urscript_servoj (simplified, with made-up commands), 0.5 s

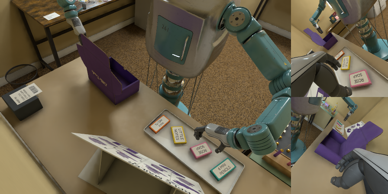R joints 17 83 -20 104 115 -64 -66, 387 -384 136, 0 0 -100, 30 95 0, 26, tips 15 26 125, 21 67 126, 4 68 125. L joints 42 68 -34 83 110 -89 -88, 413 413 120, 0 -1 -100, 5 100 -1, 66, tips 15 -7 124, 21 -87 125, 4 -88 125. Torso joints 313. Base. Camera 876 433 790, -52 -39 -76, -66 75 8
right: servoj([0.2981, 1.4566, -0.3484, 1.8168, 2.0090, -1.1115, -1.1568])
right: rq_move(186)
right: set_thumb([0.015, 0.026, 0.125])
right: set_index([0.021, 0.067, 0.126])
right: set_middle([0.004, 0.068, 0.125])
left: servoj([0.7272, 1.1954, -0.5975, 1.4436, 1.9184, -1.5522, -1.5434])
left: rq_move(80)
left: set_thumb([0.015, -0.007, 0.124])
left: set_index([0.021, -0.087, 0.125])
left: set_middle([0.004, -0.088, 0.125])
set_torso([0.313])
set_base([0.000, 0.000, 0.0000])

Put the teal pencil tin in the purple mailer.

right: servoj([0.2969, 1.4583, -0.3483, 1.8173, 2.0102, -1.1104, -1.1577])
right: set_index([0.021, 0.067, 0.125])
left: servoj([0.8770, 1.1054, -0.6439, 0.9639, 1.7626, -1.8470, -2.0687])
left: rq_move(79)
left: set_thumb([0.015, -0.006, 0.124])
left: set_index([0.021, -0.088, 0.125])
